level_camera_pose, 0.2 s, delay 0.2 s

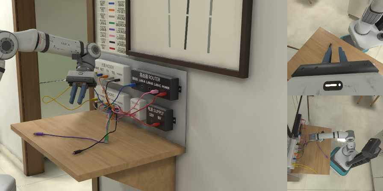R -257 387 1547, -18 74 -65, -96 1 28, 23. Base. Camera 564, 0 23 97, 100 0 0
R436597637482574435404501528023 B500500500

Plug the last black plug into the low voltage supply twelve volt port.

R436604626456574449425500566023
